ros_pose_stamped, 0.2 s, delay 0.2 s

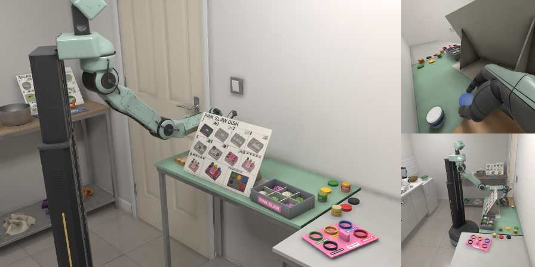R 716 178 41, 62 -25 -74, -38 -93 0, 23, tips 20 26 149, 20 85 150, 8 52 88, -13 49 78. Base. Camera 219 -1857 891, 13 93 -33, 99 -15 -4
pose: {position: {x: 0.7164, y: 0.1777, z: 0.0412}, orientation: {x: 0.915, y: -0.180, z: 0.354, w: 0.069}}
gripper: {position: 0.0232}
thumb: {thumb_x: 0.0200, thumb_y: 0.0264, thumb_z: 0.1487}
index: {index_x: 0.0199, index_y: 0.0850, index_z: 0.1501}
middle: {middle_x: 0.0078, middle_y: 0.0522, middle_z: 0.0876}
ring: {ring_x: -0.0132, ring_y: 0.0486, ring_z: 0.0782}
base: {forward: 0.0000, left: 0.0000, turn_left: 0.000}

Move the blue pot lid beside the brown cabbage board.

pose: {position: {x: 0.6520, y: 0.2499, z: 0.0449}, orientation: {x: 0.929, y: -0.079, z: 0.360, w: 0.034}}
gripper: {position: 0.0123}
thumb: {thumb_x: 0.0208, thumb_y: 0.0336, thumb_z: 0.1479}
index: {index_x: 0.0208, index_y: 0.0785, index_z: 0.1492}
middle: {middle_x: 0.0079, middle_y: 0.0522, middle_z: 0.0821}
ring: {ring_x: -0.0132, ring_y: 0.0486, ring_z: 0.0725}
